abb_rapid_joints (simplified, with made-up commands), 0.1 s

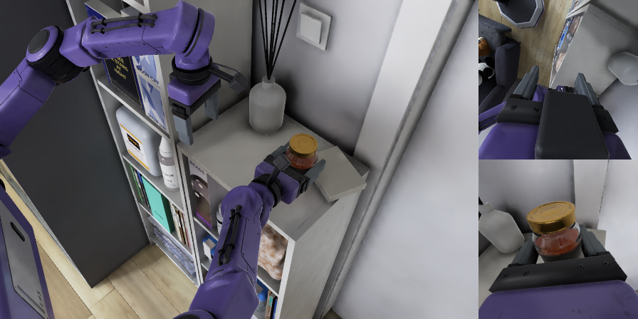R joints 116 23 51 92 -8 42 113, 717 -26 86, 92 36 -14, 37 -93 0, 75. L joints 119 18 93 69 -11 -143 -130, 514 68 204, 0 0 -100, 88 47 0, 73. Torso joints 789. Camera 311 -475 772, 31 57 -76, 88 -48 0
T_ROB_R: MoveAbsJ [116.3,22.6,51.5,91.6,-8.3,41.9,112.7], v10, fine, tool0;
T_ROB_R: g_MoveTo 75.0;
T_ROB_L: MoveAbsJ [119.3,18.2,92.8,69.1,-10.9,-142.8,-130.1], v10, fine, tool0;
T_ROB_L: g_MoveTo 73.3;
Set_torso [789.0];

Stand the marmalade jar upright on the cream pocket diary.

T_ROB_R: MoveAbsJ [109.9,18.9,54.1,73.9,-6.9,29.0,115.5], v800, fine, tool0;
T_ROB_R: g_MoveTo 65.0;
T_ROB_L: MoveAbsJ [119.6,18.5,92.6,69.7,-10.4,-142.8,-129.8], v30, fine, tool0;
